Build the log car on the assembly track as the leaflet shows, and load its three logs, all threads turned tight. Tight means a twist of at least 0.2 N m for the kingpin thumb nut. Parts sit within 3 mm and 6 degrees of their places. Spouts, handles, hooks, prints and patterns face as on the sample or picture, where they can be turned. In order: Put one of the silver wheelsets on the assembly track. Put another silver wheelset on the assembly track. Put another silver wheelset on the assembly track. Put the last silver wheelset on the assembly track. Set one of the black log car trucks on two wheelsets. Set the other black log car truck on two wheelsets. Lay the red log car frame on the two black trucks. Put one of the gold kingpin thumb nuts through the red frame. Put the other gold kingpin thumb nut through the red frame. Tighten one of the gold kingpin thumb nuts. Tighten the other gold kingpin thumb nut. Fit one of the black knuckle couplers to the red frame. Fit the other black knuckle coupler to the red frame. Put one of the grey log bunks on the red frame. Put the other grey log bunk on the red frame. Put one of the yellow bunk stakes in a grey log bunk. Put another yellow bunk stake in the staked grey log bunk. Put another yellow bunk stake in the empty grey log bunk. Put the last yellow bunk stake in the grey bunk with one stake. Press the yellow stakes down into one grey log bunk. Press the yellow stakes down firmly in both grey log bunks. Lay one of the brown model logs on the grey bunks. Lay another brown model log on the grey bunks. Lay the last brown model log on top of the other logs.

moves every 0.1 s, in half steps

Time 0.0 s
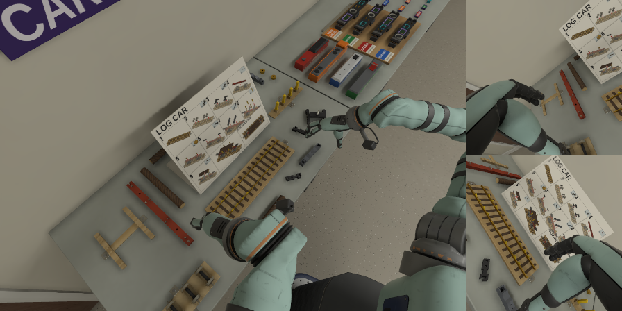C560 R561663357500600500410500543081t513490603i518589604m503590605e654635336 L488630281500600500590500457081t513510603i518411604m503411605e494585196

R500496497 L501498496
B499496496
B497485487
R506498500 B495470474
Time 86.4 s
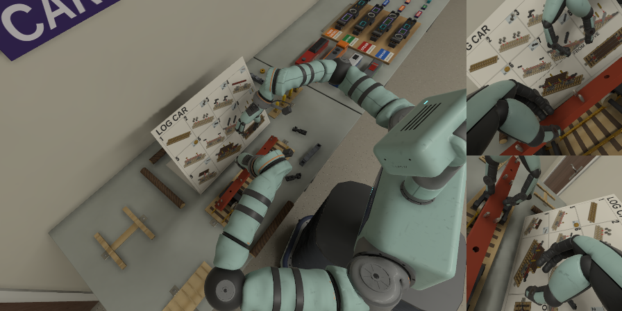C560 R506681380500600500409500459030t512518604i520560605m506561605e587658425 L505682345508599509578500437017t514475604i520447604m505444605e490649258

L518528523500510500500
L508530506
L504518498i499507498m500512495
Li500502500m500515493
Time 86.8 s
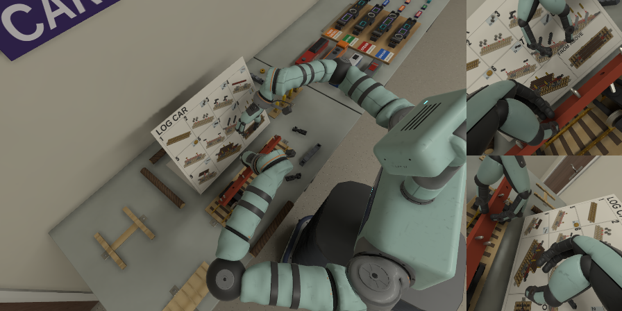C560 R506681380500600500409500459030t512518604i520560605m506561605e587658425 L508688348508599509575500434009t514469603i519453602m504443606e490653261

L501498498m500516493
Lt500485494m500517492
hold
hold
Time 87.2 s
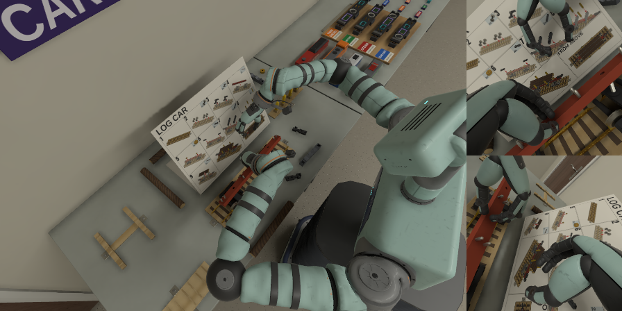C560 R506680380500600500409500459030t512518604i520560605m506561605e587658425 L508688348508599509575500434009t514469603i519453603m505443607e490654261

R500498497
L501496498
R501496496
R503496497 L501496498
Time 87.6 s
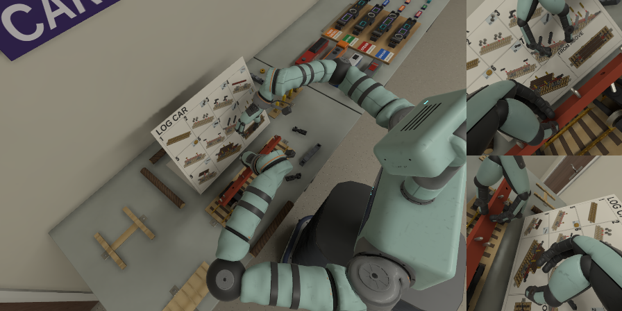C560 R505681380500600500409500459030t512518604i520560605m506561605e586658425 L508688348508599509575500434009t514470603i519454603m505443607e490654261

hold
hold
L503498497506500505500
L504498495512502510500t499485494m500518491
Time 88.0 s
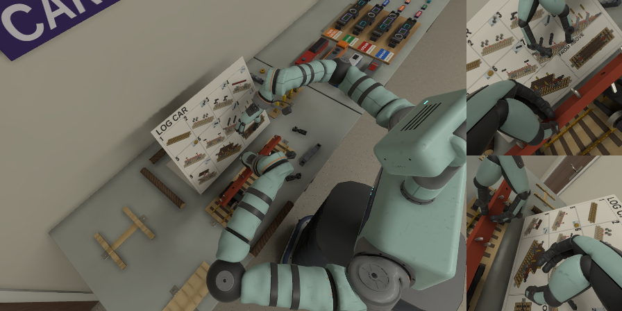C560 R505681380500600500409500459030t512518604i520560605m506561605e586658425 L508688348506599512575504434009t514470603i519454603m505443607e490654260

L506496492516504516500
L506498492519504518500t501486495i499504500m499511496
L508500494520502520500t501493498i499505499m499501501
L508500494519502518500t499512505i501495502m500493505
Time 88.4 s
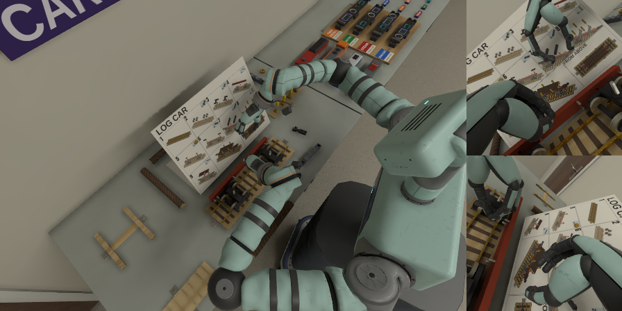C560 R505681379500600500409500459030t512518604i520560605m506561605e586658425 L508688347493596526571523434000t514460600i519453604m505455602e490659257

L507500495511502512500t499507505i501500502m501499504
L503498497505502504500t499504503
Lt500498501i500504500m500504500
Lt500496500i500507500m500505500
